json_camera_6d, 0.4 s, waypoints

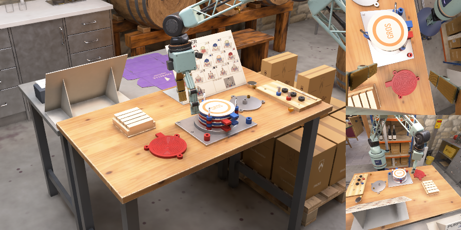R 65 -32 1646, 15 93 34, 23 30 -92, 176. Camera 899, -2 -87 -48
{"arm": {"position": [0.065, -0.032, 1.646], "rotation": [0.962, -0.217, 0.168, 0.230, 0.304, -0.925], "gripper": 0.176}}

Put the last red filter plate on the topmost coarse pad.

{"arm": {"position": [0.021, 0.025, 1.635], "rotation": [0.782, -0.317, 0.537, 0.618, 0.281, -0.734], "gripper": 0.176}}
